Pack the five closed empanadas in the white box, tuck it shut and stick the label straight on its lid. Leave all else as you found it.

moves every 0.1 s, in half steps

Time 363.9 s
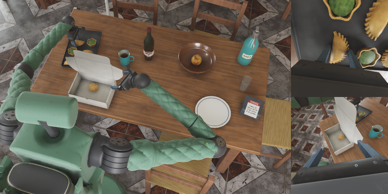C559 R456878503433561543554500584110e585875400 L367951630508600498479500402054e314880514

hold
L499498498500500500497
hold
hold
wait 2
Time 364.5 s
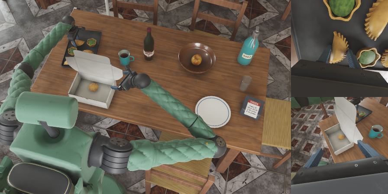C559 R456878503433561543554500584110e585875400 L367951630508600498479500402051e314880514

L498468496
L499440494
L493416477502498499500e477490498
L485420450500494500500
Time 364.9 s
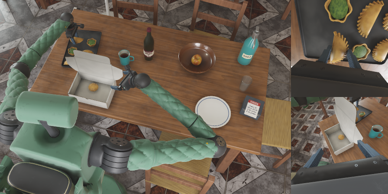C559 R456878503433561543554500584110e585874400 L366939627508600498480500402051e309879513

L473428415500486500500
L468442389500482500500
L462450374499480498500
L463450371499482498500
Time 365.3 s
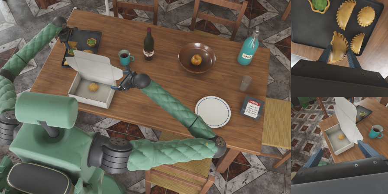C559 R456878503433561543554500584110e585874400 L360927605509600500493501400051e287881501

L463450371497482499500e410506436
L463450371497480499500
L465452370497480499500
L463454371497480499500
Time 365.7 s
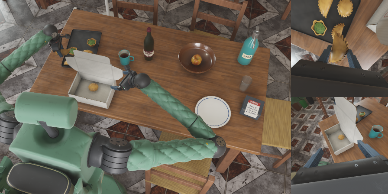C559 R456878503433561543554500584110e585874400 L353918578509600502506501400051e265879486

L465462370497480499500
L467470370498480501500
L480484374498482501500
L497498382497482499500e455492446
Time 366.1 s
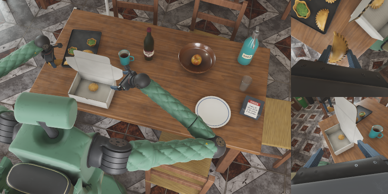C559 R455878503434561543554500584110e585875400 L347913556508600503518501402051e248872472

L533510396497482499500
L565518409498480501500
L597522425500480500500
L612526434500480500500
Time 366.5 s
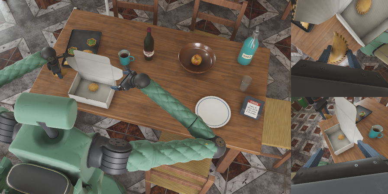C559 R456878503434561543554500584110e585875400 L362917536508600504533501406051e249878468

L623526437499482498500
L622526440499482498500
L624526439500482500500
L625526437500480500500
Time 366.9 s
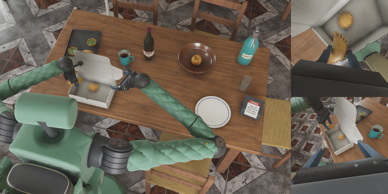C559 R456878503434561543554500584110e585875401 L387923524508600504546500411051e265894475

L626524438500480500500e605560543
L615524443500482500500e596542543
L576514464
L526504485500496500500
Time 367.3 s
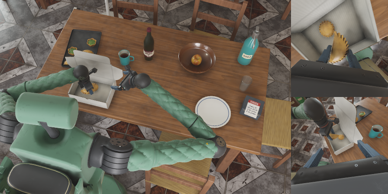C559 R456878503433561543554500584110e585875401 L407928515507600505554501416051e284903482

hold
hold
hold
L499498498
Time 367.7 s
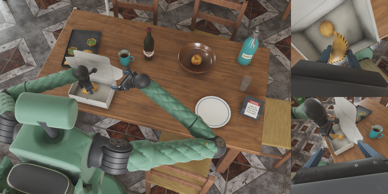C559 R456878503434561543554500584110e585875400 L406928514507600505555501416051e284904482

hold
hold
L497530499
L500564500
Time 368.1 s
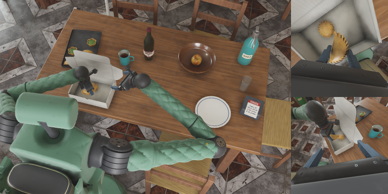C559 R456878503433561543554500584110e585875400 L406932514507600505555500416051e284904482

L500582500499500498500
L500578500
L498560501
L499542498
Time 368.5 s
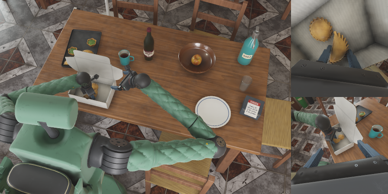C559 R456878503433561543554500584110e585875400 L407947515508600505555500416051e283908477

L500528500
L499522498500500500509
L499512498
hold
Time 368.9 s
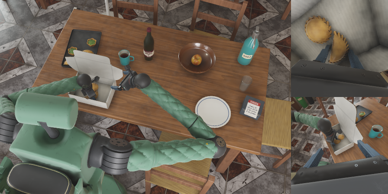C559 R456878503433561543554500584110e585875400 L407951515508600504555500416060e283909475

hold
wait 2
L497470499
L497442499
L496412500
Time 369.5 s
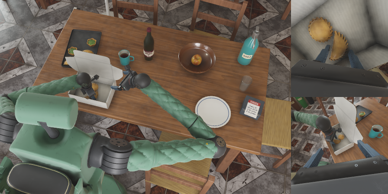C559 R456878503433561543554500584110e585875400 L407946515508600505555500416060e283908477

L487400502502502499500
L458414518502506495500
L426442535503512492500
L399468548505518487500e400440466
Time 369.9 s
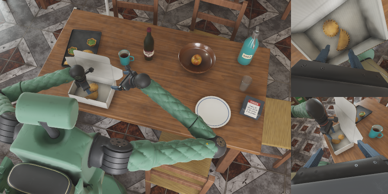C559 R456878503433561543554500584110e585875401 L401930517510599506552500415060e274899479

L387482551507520486500
L380486555507520486500
L381486556507520486503
L383486557506522484500
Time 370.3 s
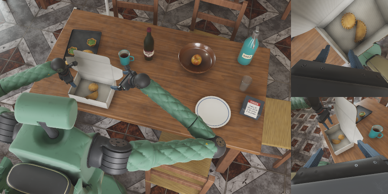C559 R456878503434561543554500584110e585875400 L375926530522597508538499408060e252883468

L385486557506522484500
L394486561507520486500
L412486566507520486500
L437488578504522485500
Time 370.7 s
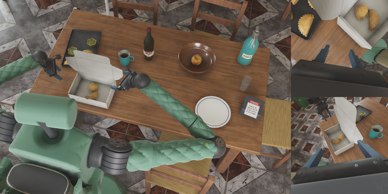C559 R455878503434561543554500584110e585875400 L356924541532594508525499403063e237867459

L467490589504520485500
L508496600504520485500
L541502609502520486500
L569510609501522484500
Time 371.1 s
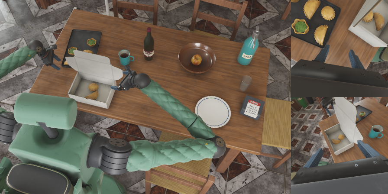C559 R455878503434561543554500584110e585875400 L353924564545589503508499400063e245874466

L579514602502520486500
L585518595500520487500
L590520592499520485500
L591522590499520485500
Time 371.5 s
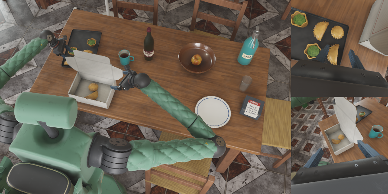C559 R455878503434561543554500584110e585875401 L369928585555584495493499400063e267886483

L591522590502520486500
L591520590500520487500
L586520583500520487500
L558510552500512491500
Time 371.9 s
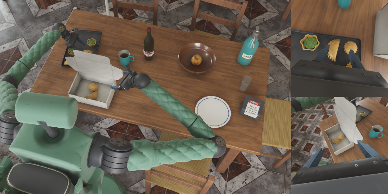C559 R456878503434561543554500584110e585875400 L385932602561578487480499402063e293890499

L525502519
hold
hold
hold
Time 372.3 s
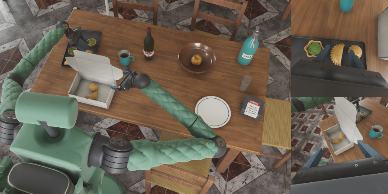C559 R456878503434561543554500584110e585875400 L390933607563576485476500403063e298890501

hold
hold
hold
hold
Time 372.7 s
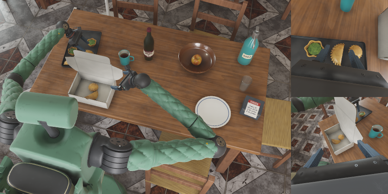C559 R456878503433561543554500584110e585875400 L390934607563576485476500403063e298890502

hold
hold
L500532500
L500566500501502502500
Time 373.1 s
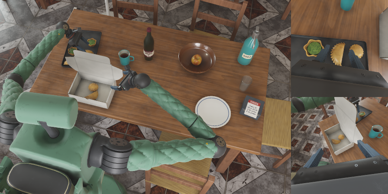C559 R456878503434561543554500584110e585875400 L390938607563576485476500403063e298891501

L502570499
L500544500
L497532499
L498522496
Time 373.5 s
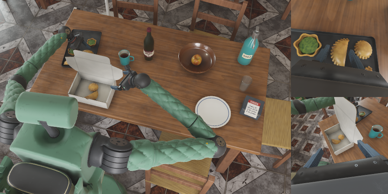C559 R456878503433561543554500584110e585875400 L390948607562577484476500403063e302894501

L498512496
hold
hold
L502496499500500500497
hold
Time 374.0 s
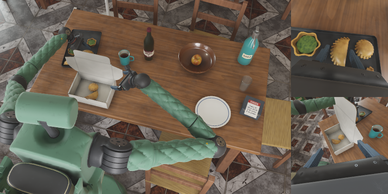C559 R456878503433561543554500584110e585875400 L390950607562577484476500403063e302894501

hold
L498496496500500500497
hold
L499496498500500500497
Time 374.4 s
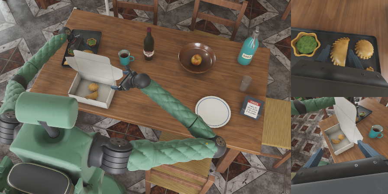C559 R456878503433561543554500584110e585875400 L390950607562577484476500403057e302894501

hold
L499498498500500500497
hold
L499498498500500500497
hold
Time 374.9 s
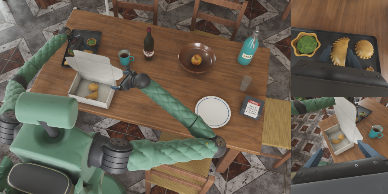C559 R456878503433561543554500584110e585875400 L390949607562577484475500403051e302894501

hold
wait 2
L499472498e513498505
L497444495
L486422484502496499500
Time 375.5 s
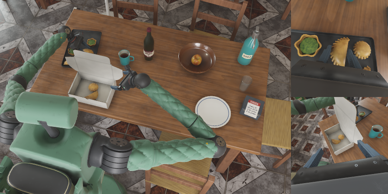C559 R456878503433561543554500584110e585875400 L390945607562577484476500403050e301894501

L470424470502494499500
L441438446499488498500
L418454426499484498500
L403468413499482498500
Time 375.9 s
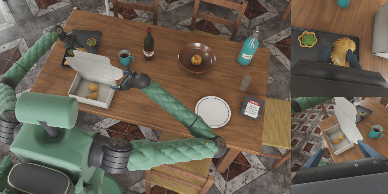C559 R456878503433561543554500584110e585875400 L380932597563577490483501401050e283892492

L402468409499482498500
L406468409499482498500
L409470410498480501500e397470414
L413472409498480501500
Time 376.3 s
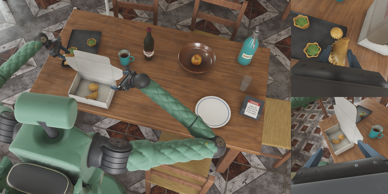C559 R455878503434561543554500584110e585875400 L361926579564577499497501400050e257886473

L418474402499482498500
L430480394499482498500
L447486388499482498500
L488492400500482500500
